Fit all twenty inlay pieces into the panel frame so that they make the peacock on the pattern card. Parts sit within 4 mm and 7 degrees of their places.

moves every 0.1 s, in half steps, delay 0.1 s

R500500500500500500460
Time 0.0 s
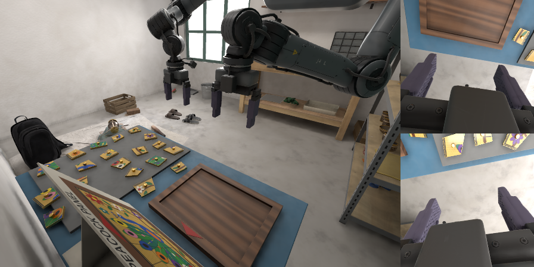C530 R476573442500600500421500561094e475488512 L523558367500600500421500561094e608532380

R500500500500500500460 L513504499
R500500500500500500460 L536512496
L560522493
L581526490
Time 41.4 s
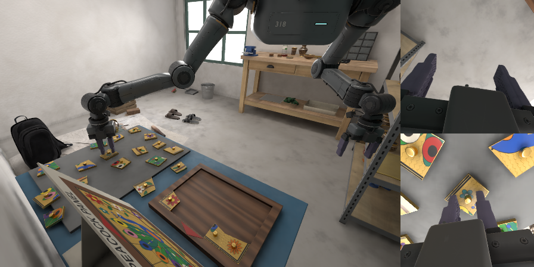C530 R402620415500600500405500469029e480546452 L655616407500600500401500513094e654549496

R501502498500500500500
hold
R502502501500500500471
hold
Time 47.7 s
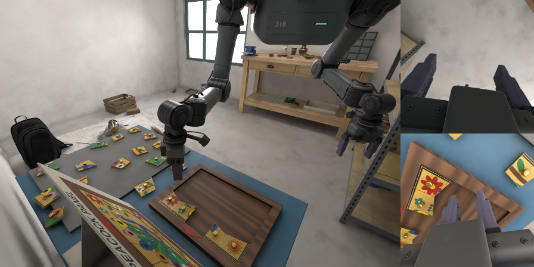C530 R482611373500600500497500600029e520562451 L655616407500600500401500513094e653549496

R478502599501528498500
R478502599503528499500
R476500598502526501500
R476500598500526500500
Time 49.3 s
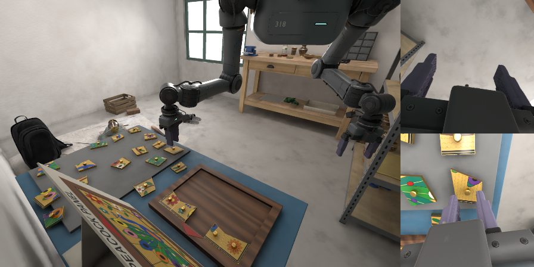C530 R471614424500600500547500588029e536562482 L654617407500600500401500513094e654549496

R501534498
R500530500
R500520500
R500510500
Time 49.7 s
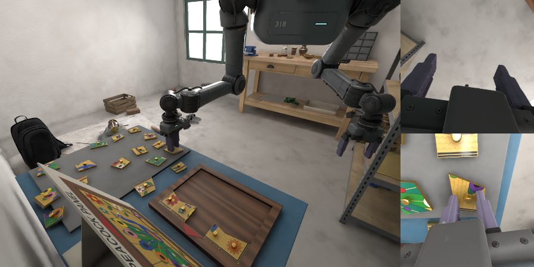C530 R471621424501600500547500588029e540562477 L655616407500600500401500513094e654549496

hold
hold
R500500500502500501471
hold
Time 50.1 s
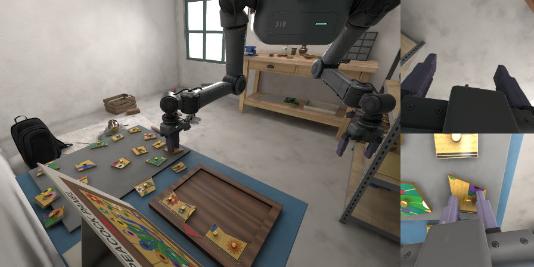C530 R471622423500600500547500588029e540562477 L654616407500600500401500513094e654549496

R499500502500500500500
hold
hold
hold
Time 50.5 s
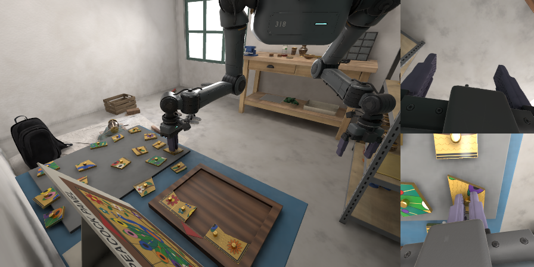C530 R471622424500600500547500588011e540562477 L654616407500600500401500513094e654549496

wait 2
R502474494
R508452484
R525454456500498500500
R546466428
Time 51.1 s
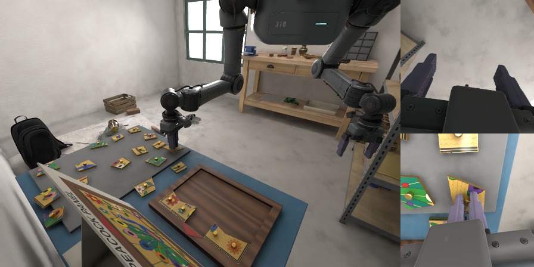C530 R472616422500600500547500588011e536562481 L655616407500600500401500513094e654549496

R556480412500496500500
R558492408
R558498408499496497500
R558500406499494497500
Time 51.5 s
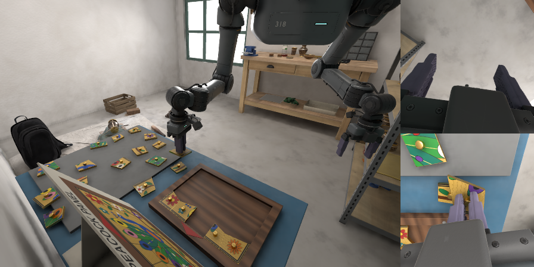C530 R483612404499600501545500589011e525562480 L655616407500600500401500513094e654549496

R558500406498494499500
R559498409
R559498409498496499500
R558500408500496500500
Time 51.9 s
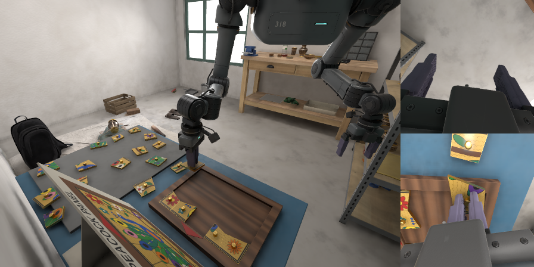C530 R496612384500600501542500591011e520563467 L655616407500600500401500513094e654549496

R558500408500496500500
R558498408498494499500
R559498409
R559498411498496499500
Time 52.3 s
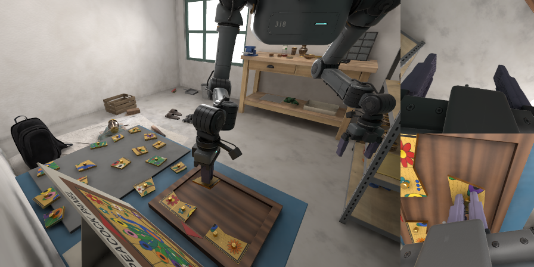C530 R508612363500600501539499592011e521562449 L654616407500600500401500513094e654549496

R558498408500494500500
R557500410
R556502414498496499500
R553506421498496499500
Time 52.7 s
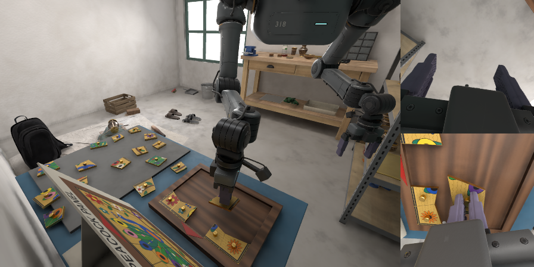C530 R521612343500600501536499593011e527557430 L654616407500600500401500513094e654549496

R539514440498496499500
R525518460
R511512483500498500500
R501504496
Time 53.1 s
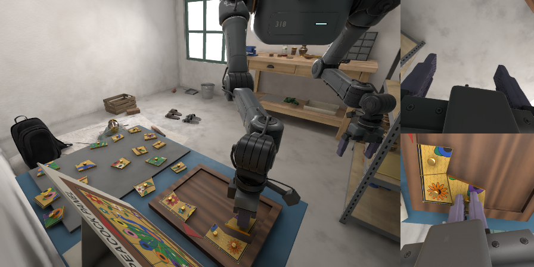C530 R530615329500600500533500594011e535549416 L655616407500600500401500513094e654549496

hold
hold
R497508501
R496518500500502500500
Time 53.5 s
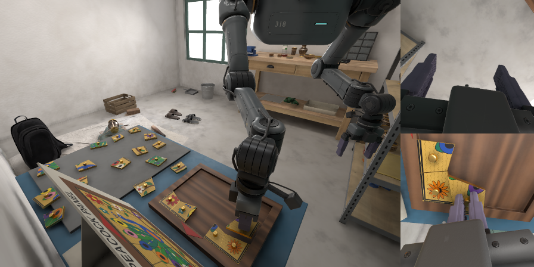C530 R530615328500600500533499595011e535549415 L654616407500600500401500513094e654549496

R497520501
R500520500
R501516496
R503512493500500500518
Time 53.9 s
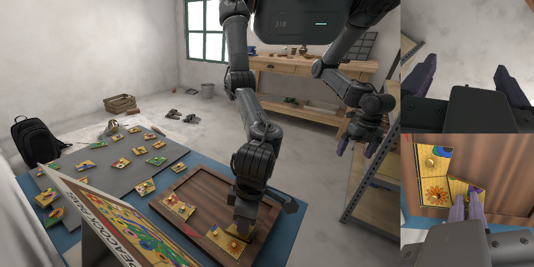C530 R530619328500600501533499594011e536548415 L654616407500600500401500513094e654549496

R500506494
hold
hold
hold
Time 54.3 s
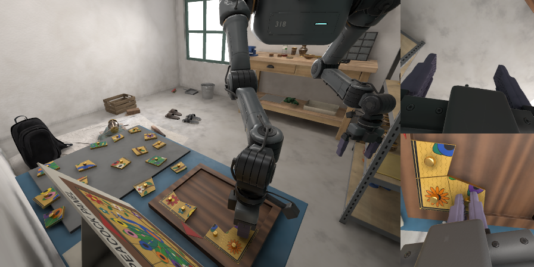C530 R530621327500600501533499594011e536547413 L655616407500600500401500513094e654549496

hold
hold
hold
R497478503
R489456511500498500500
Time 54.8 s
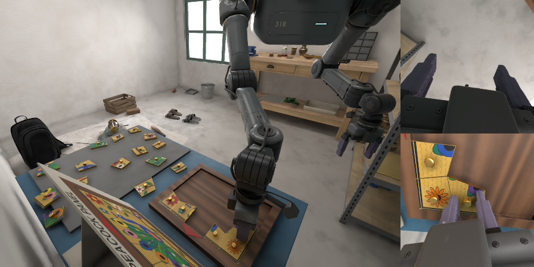C530 R530621327500600501533499594029e536547413 L654616407500600500401500513094e654549496

R470454534500490500500
R451464558500482500500
R438480575500474500500
R435492578500466500500
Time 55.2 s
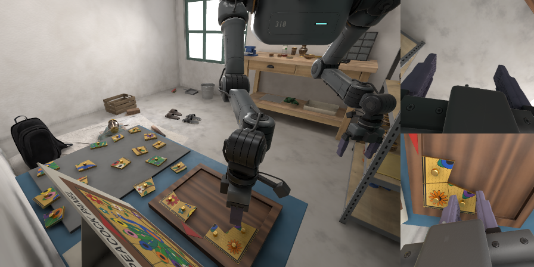C530 R524612334500600500527500596029e530553422 L655616407500600500401500513094e653549496

R435498578500464500500
R435500578500464500500
R433502577502464501500
R433502577502464501500
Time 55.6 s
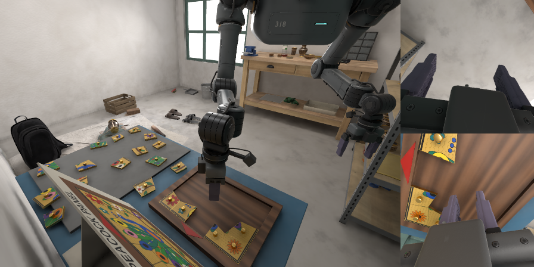C530 R510611352500600499500501600029e524560440 L654616407500600500401500513094e653549496

R435500576500464500500
R435500576500464500500
R435500578502464501500
R435500578502466501500
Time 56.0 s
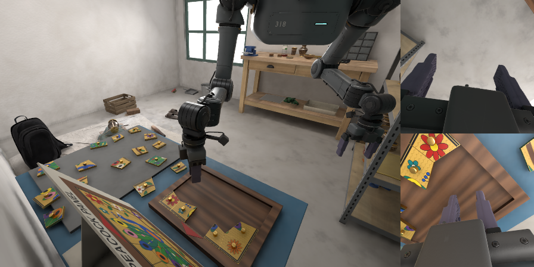C530 R495611369500600499472501596029e523563455 L654616407500600500401500513094e653549496

R435502576500466500500e525504537
R435502576500464500500e528502528
R435500576502464501500e524500522
R433500576502466501500e519500513
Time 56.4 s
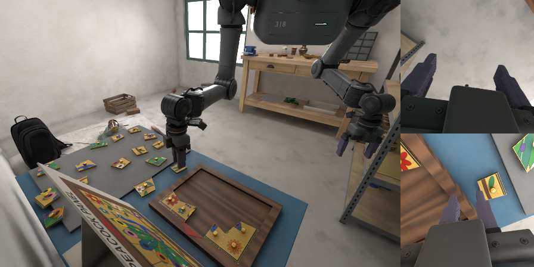C530 R480611387500600499447501585029e529564463 L655616407500600500401500513094e654549496

R433500576500466500500e517500506
R435500576500464500500
R435500576500464500500
R435500576502464501500
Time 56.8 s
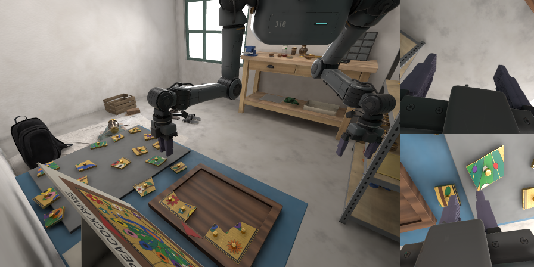C530 R466611404500600499426501567029e533564465 L654616407500600500401500513094e653549496

R435500576502464501500
R433500576499464502500
R433500576499464502500
R435500576502466501500
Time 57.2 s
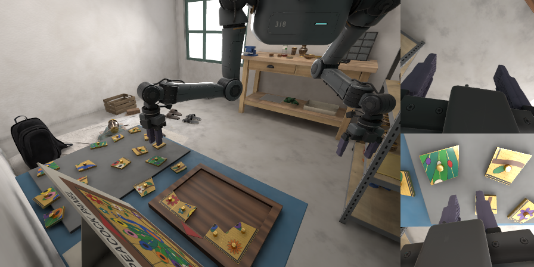C530 R451611422500600499410501544029e532564461 L654616407500600500401500513094e653549496

R433498576502466501500
R433498577500464500500
R435500578500464500500
R435500576501464503500
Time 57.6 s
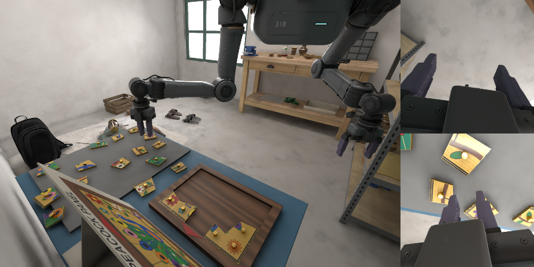C530 R437611439501600499402501518029e524564458 L654616407500600500401500513094e653549496

R435500576501464503500
R435500576500464500500
R437498572500466500500
R441500566502466501500
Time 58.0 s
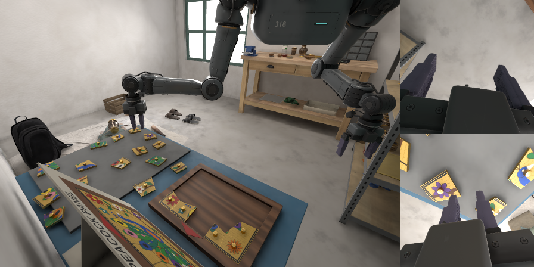C530 R423611457500600499401500490029e511562459 L655616407500600500401500513094e653549496

R457504552502470501500
R472506534500478500500
R487506517499488502500
hold
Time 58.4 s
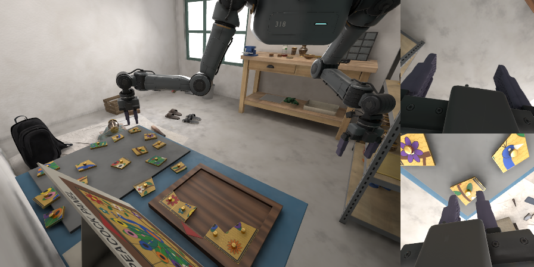C530 R413612468501600500405501468029e500559463 L654617407500600500401500513094e653549496

hold
hold
R500512500
R502524501
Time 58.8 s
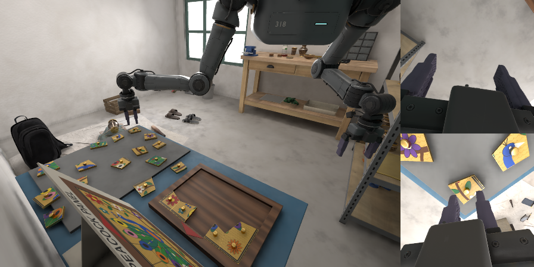C530 R412612469500600500406500466029e501559464 L655616407500600500401500513094e654549496

R502534501
R502536501
R500528500
R500518500
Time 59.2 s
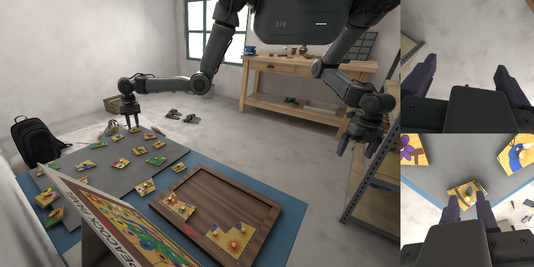C530 R413619469500600500406500466029e501559467 L655616407500600500401500513094e654549496

R500510500
hold
hold
R500498500500500500471
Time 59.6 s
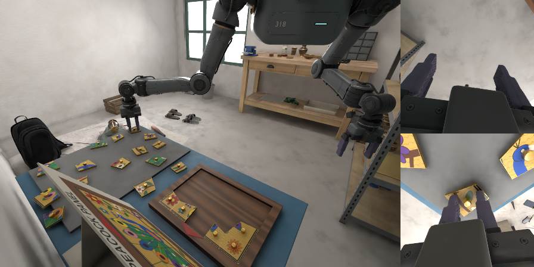C530 R413622469500600500406500466029e501559468 L654616407500600500401500513094e654549496

hold
hold
hold
hold
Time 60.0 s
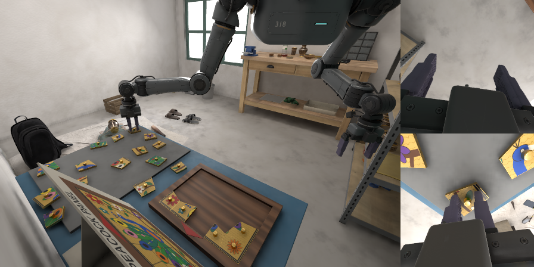C530 R413621469500600500406500466017e501559468 L654616407500600500401500513094e654549496

hold
hold
hold
R502478494
R509456486500502500500
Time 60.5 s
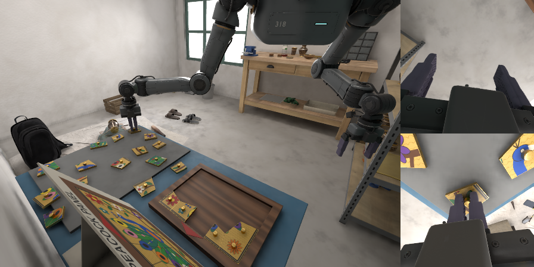C530 R413621469500600500406500466011e501559468 L654616407500600500401500513094e654549496

R527454461501510498500
R548466435501518498500
R558482419500526500500
R559494415500532500500
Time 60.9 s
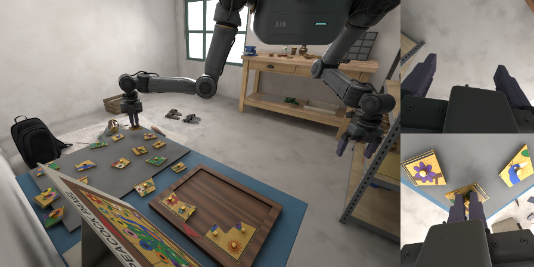C530 R420612458500600500403500476011e507561461 L654617407500600500401500513094e654549496

R559498415501534498500
R559498417500536500500
R559500415500536500500
R561502416498534499500
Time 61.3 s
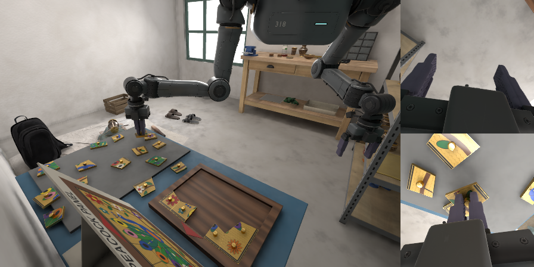C530 R433611439499600501400499503011e520563458 L654616407500600500401500513094e654549496

R559500417498534499500
R559500417500534500500
R559500415500534500500
R559500415498536499500
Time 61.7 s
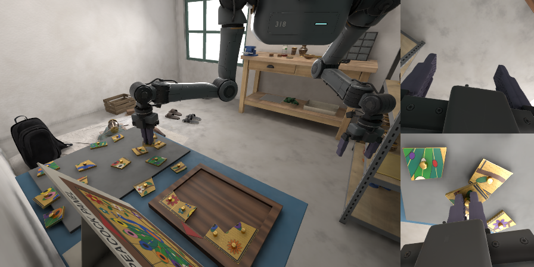C530 R447612420500600501404499530011e527564459 L654616407500600500401500513094e654549496

R559500417498536499500
R559500415500536500500
R557500415500534500500
R557500417498534499500
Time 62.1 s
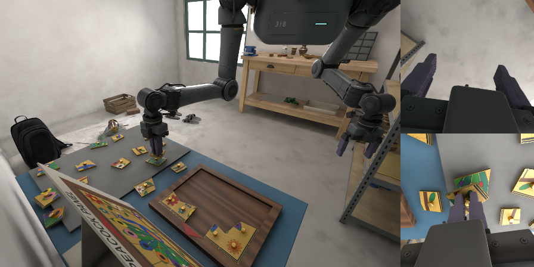C530 R460612401499600501416499555011e528564461 L655616407500600500401500513094e654549496

R559498415498536499500
R559498415500536500500
R559500415501534498500
R559500417498534499500
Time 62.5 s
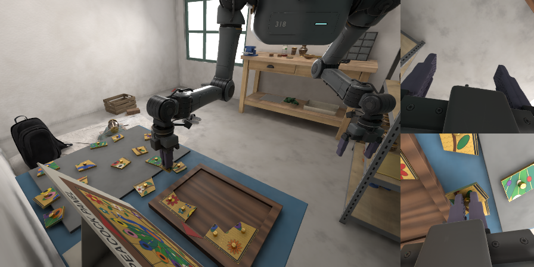C530 R473612382500600501434499575011e524563458 L655616407500600500401500513094e654549496

R558502419498536499500
R553508428500534500500
R537512446500528500500
R524516464498522499500
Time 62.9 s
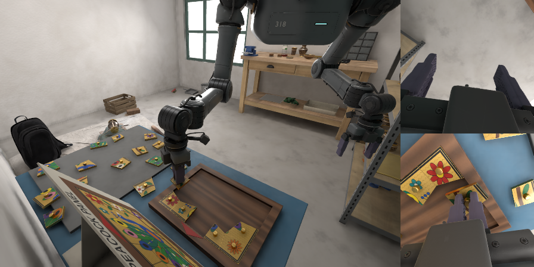C530 R485613365500600501456499590011e521562448 L655616407500600500401500513094e654549496

R513512483498512499500
R505504498500504500500
hold
hold
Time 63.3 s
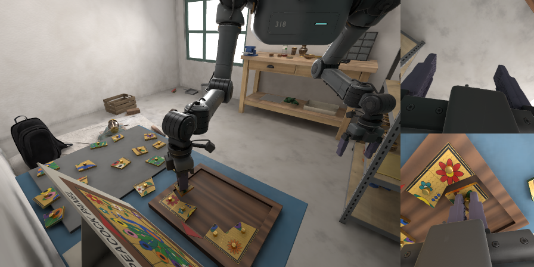C530 R487615362500600500464500593011e521561445 L655616407500600500401500513094e654549496

R498508499
R498516499
R498520499
R498520499
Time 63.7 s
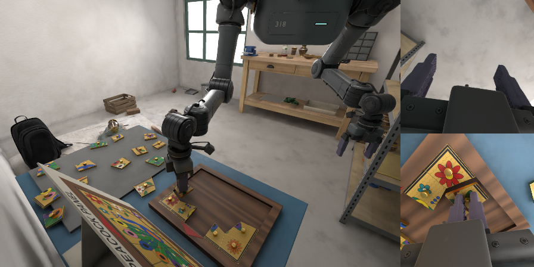C530 R487617362500600500463500593011e522561445 L655616407500600500401500513094e654549496

R496516499
R494512500500500500518
R494506500
hold
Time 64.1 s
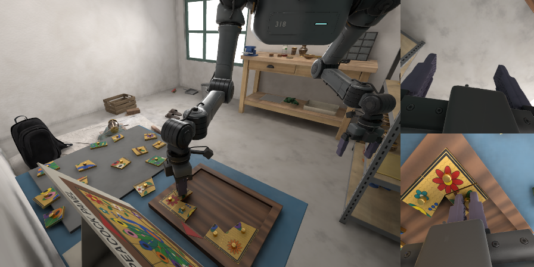C530 R486621362500600500463500593011e522561444 L655616407500600500401500513094e654549496

hold
hold
hold
hold
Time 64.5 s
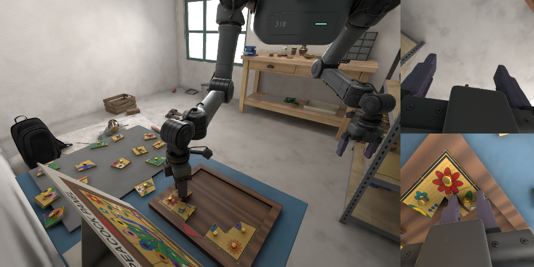C530 R486621362500600500463500593029e522561444 L654616407500600500401500513094e654549496

hold
R496478505
R487454512500498500500
R461454535500492500500
R440466559500484500500
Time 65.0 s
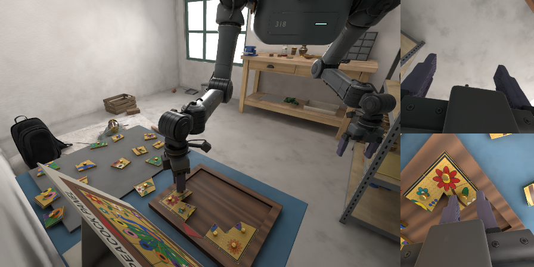C530 R483614364500600500462500592029e521561445 L655616407500600500401500513094e654549496

R428482573500476500500
R425494575500472500500
R423500574500470500500
R423500574500470500500
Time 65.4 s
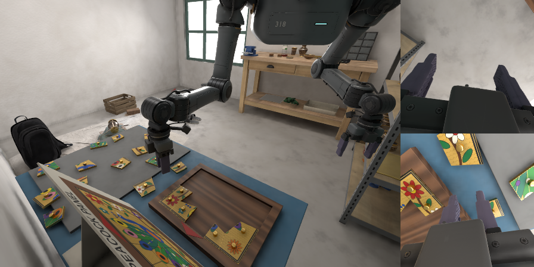C530 R467611380500600500445500584029e521563452 L654616407500600500401500513094e653549496

R423500574500470500500
R423500574502470501500
R423500574502470501500
R423498574500470500500
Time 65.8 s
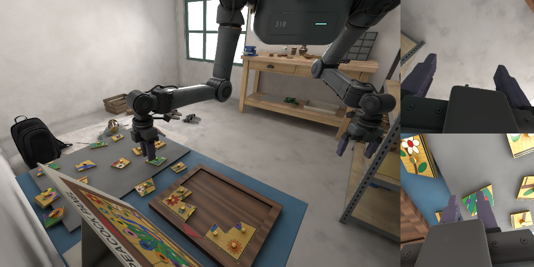C530 R450611397500600500427500569029e520563454 L655616407500600500401500513094e653549496

R423500574500470500500
R423500574501470503500
R423500574501470503500
R423498576500470500500
